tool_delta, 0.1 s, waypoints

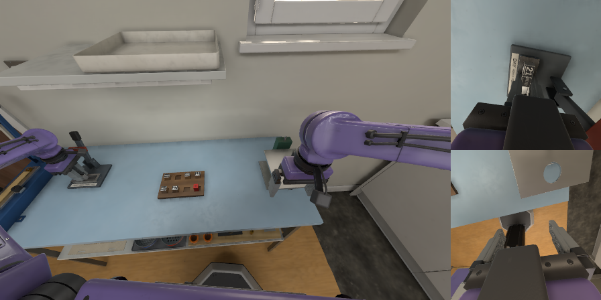R 181 384 201, 0 100 0, 100 0 2, 94. L -643 569 370, 0 100 0, -6 0 100, 19. Base. Camera 612, 0 74 68, 100 0 0

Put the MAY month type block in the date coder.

R500500500 L501500501500500500521 B500500500
